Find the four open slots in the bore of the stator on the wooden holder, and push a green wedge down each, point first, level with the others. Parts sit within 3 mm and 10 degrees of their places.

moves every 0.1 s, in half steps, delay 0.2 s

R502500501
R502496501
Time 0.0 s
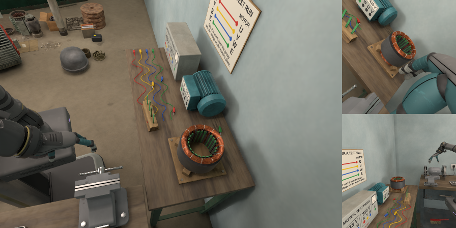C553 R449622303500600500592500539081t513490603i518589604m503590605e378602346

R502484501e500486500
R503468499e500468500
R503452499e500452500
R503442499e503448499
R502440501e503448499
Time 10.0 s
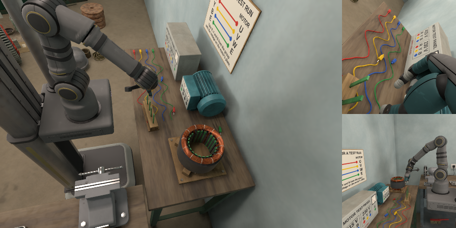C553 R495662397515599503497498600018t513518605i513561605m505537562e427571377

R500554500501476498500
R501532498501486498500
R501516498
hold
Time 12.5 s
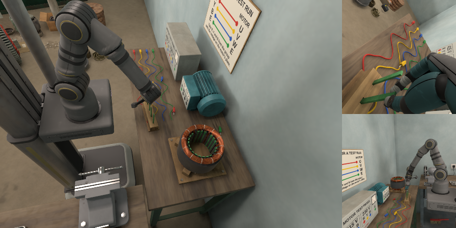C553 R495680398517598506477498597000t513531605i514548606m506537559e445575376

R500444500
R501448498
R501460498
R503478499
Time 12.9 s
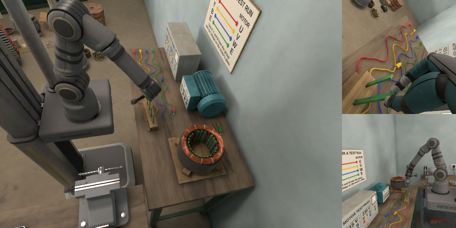C553 R495673398517598506477498597000t513531605i514549606m506537559e440573377

hold
hold
hold
R500480500500504500500
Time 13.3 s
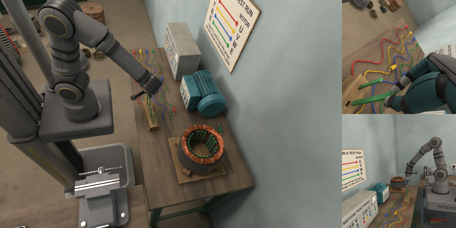C553 R495668398517598506477498597000t513531605i514549606m506537559e436572377

R502458501500510500500
R503424497500518500500
R508402493502526501500
R521388479502536501500
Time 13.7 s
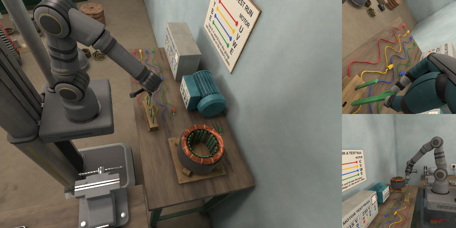C553 R495664398517598505480498598000t513531605i514549606m506537559e433572377

R539390463502542501500
R561410440500544500500
R577436423500542500500
R590464410500540500500
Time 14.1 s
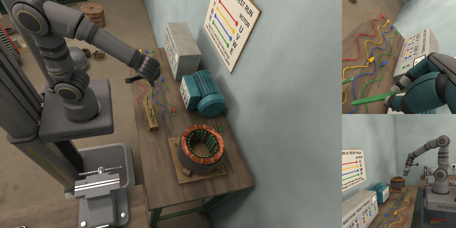C553 R501643393518598502506497600000t513531605i514549606m506537559e421571376

R595484405500538500500
R598496402501536498500
R597502404501534498500
R598502402499534497500
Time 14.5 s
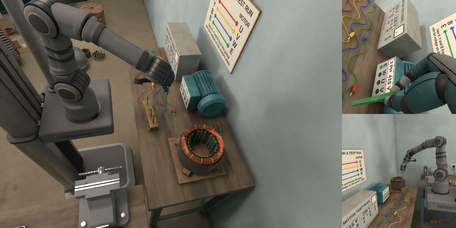C553 R515638378517599498526497596000t513531605i514549606m506537559e429571375

R598502402499536497500
R598502402499536497500
R598502402499536497500
R597502404499534497500e576544460
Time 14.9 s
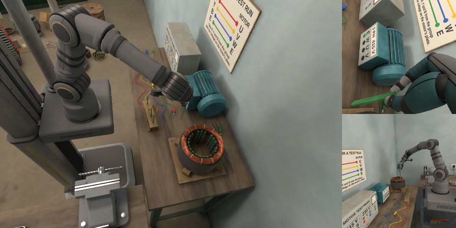C553 R532638361517598495546497589000t513531605i514549606m506537559e444575372

R597500404499534497500
R597502404499534497500
R594504407499534497500
R577522425499528497500
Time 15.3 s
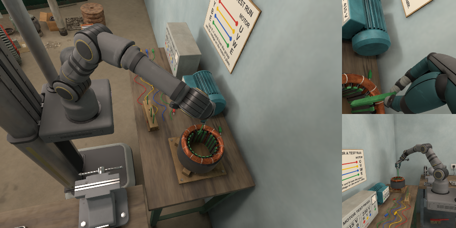C553 R549638344515598491564497577000t513531605i514549606m506537559e458582365

R556540446500520496500
R531548472
R515544487499504497500
R503528497
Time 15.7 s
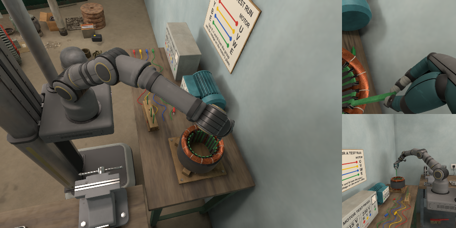C553 R562643331515598489575496566000t513531605i514549606m506537559e471596357

hold
hold
hold
hold
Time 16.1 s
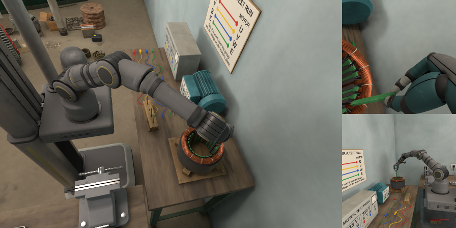C553 R563647330515598488576496565000t513531605i514549606m506537559e471597357

hold
hold
R497500501
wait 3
R501504498
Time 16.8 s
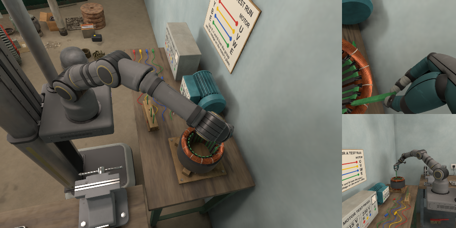C553 R562647331515598488576496565000t513531605i514549606m506537559e471596357

R501510498499500497500
R501518498
R500520500
R500522500
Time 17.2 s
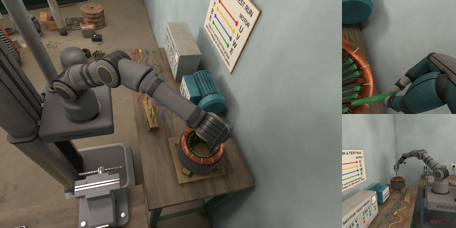C553 R562648330516598488576496565000t513531605i514549606m506537559e471596357

R500524500
R500538500
R500552500
R500566500
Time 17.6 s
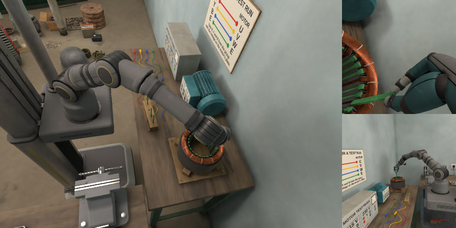C553 R562652330516598488576495565000t513531605i514549606m506537559e471596357

R500570500
R499562502
R499548502
R500528500
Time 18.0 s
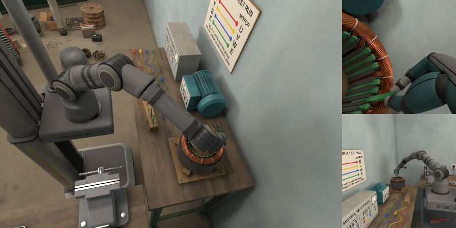C553 R562664330516598488575496565000t513531605i514549606m506537559e472598356

R500514500
hold
hold
hold
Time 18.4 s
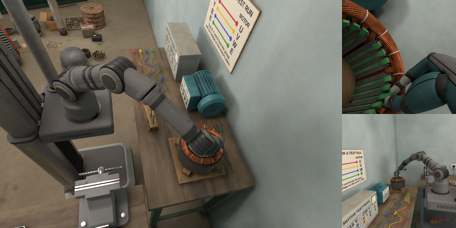C553 R562669330516598488576496565000t513531605i514549606m506537559e473600355

Rt500502499i500497499m500500499
Rt500499500i500499500m500499500
R500498500i500501500m500500501
Rt500499500i500502500m500500501
Rt500498500i500503500
Rt500497500i500503500
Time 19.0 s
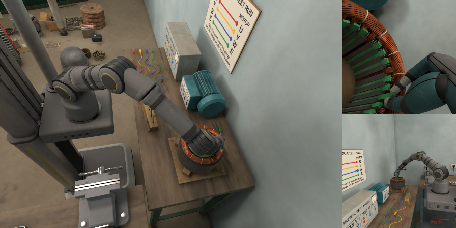C553 R562669330516598488576496565001t513529605i513549606m506536560e473600355

Rt500496500i499503500
Rt500498500m500500501
Rm500500502
hold
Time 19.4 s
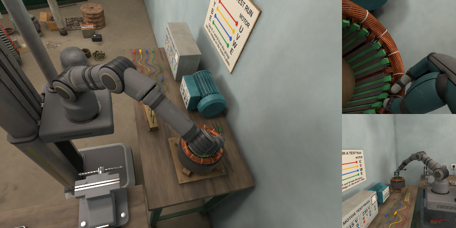C553 R562669330516598488576495565006t513526605i513553606m506537560e473600355

hold
R500498500i500499500
R500494500502504501500
R500486500504510500500
R497486501507520499500
R494490499512528499500
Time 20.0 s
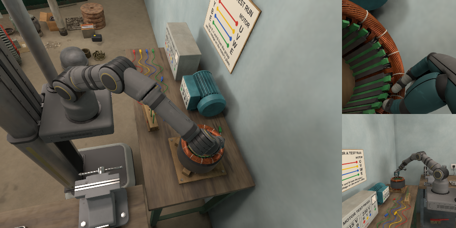C553 R562669330516598488576495565007t513526605i513553606m506537562e473600355

R492496498513534500500
R492500498514538498500
R494500499514538498500
R493500501513538495500
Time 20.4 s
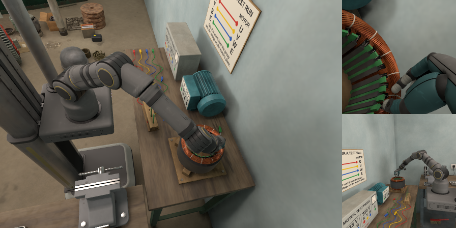C553 R561667330515598492585491552006t513526605i513552606m506537562e471596357

R491500500513538495500e485478517
R491500500513538495500
R491502500511538494500
R492502498512538492500
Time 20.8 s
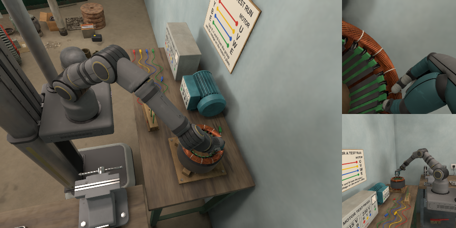C553 R560667330516599496594486530006t513526605i513552606m506537562e468592359

R494506499510532493500
R496516500507522494500
R497524501503512497500
R498528499
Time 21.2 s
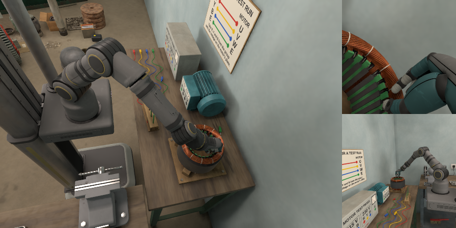C553 R558668330520598500598480505006t513526605i513552606m506537562e465589361

R500524500
R500526500i500500499
R500528500
hold
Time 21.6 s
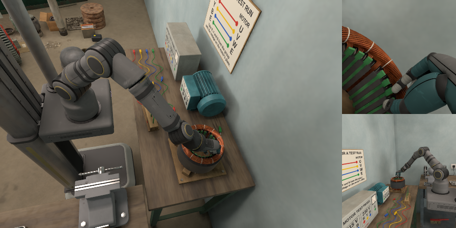C553 R558670330522598500598478501007t513526605i513553606m506537562e465589360

hold
hold
R502518501i500498500
R502508501
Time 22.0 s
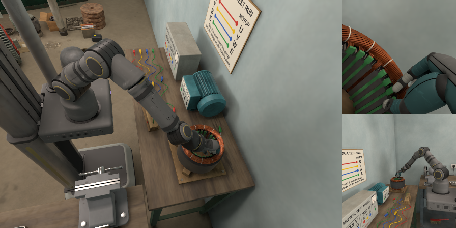C553 R558671330523597500597477501007t513526605i513554605m506537562e465589359

R502494501i500497501
R502476501
R502464501
R500462500i500499500
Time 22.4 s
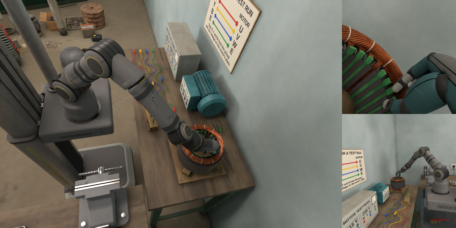C553 R558671330522598500598478501007t513526605i513553605m506537562e465589360

R500474500i500501500
hold
hold
hold
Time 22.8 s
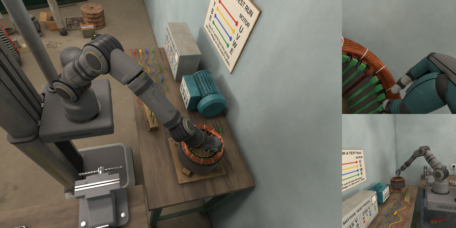C553 R558665330521598500598479501006t513526605i513551606m506537562e463587362

hold
Re493498486
Re485498471
Re478498461
Re479500459
